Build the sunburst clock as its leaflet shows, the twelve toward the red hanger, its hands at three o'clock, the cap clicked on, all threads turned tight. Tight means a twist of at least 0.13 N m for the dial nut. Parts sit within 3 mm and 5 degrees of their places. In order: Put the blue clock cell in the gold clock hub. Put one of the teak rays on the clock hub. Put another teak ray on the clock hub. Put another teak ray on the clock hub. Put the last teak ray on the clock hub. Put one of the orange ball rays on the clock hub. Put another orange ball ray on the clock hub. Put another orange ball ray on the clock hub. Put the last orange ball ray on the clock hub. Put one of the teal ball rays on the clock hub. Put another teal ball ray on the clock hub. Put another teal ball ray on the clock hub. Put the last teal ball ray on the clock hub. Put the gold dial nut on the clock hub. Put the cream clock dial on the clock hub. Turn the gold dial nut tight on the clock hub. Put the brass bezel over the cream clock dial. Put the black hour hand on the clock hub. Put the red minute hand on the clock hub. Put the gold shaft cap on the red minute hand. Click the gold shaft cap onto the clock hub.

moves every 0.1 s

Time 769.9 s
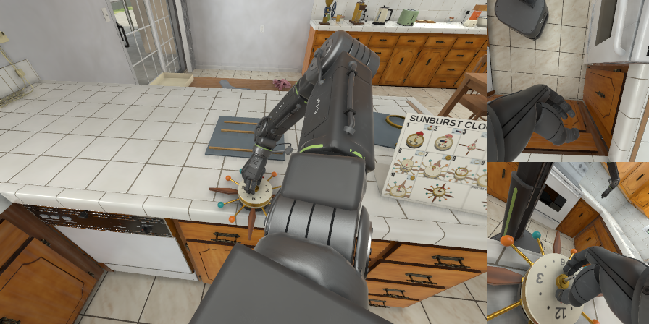C543 R507635365501600501445501416031t512519604i519563605m505563605r492534554l482533548e541532350 L343609111436544437467410471021t510482604i517453605m500444607r492466551l482469546e430547121 E438543

R501499500i501497500r500500502l500500501
Ri501497500m500499500l500500502
hold
Ri500499500m500498500
Rm500498500
hold
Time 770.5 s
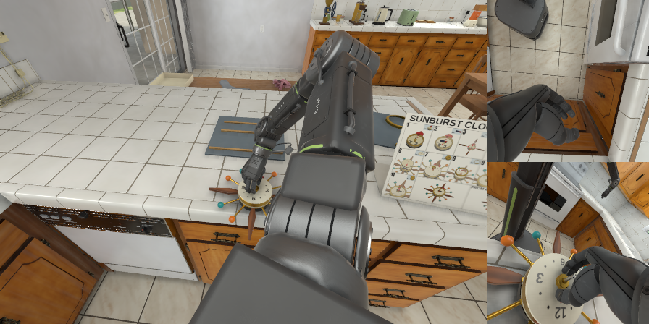C543 R507635366501600501445501416028t512519604i520559605m505560606r492534555l482533550e541532350 L343609111436544437467410471021t510482604i517453605m500444607r492466551l482469546e430547121 E438543

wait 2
R501488499
R501478499500501500500
R501472499500505500500
R501473500500510500500
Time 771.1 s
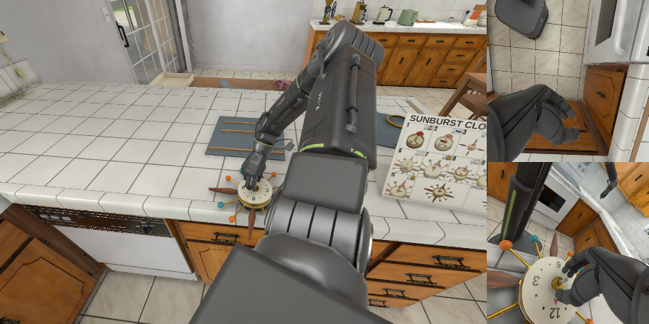C543 R507630365501600501444502417028t512519604i520559605m505560606r492534555l482533550e541527348 L343609111436544437467410471021t510482604i517453605m500444607r492466551l482469546e430547121 E438543

R501478500500515501500
R501482500500518501500
R501485500500520500500
R501485500500521500500
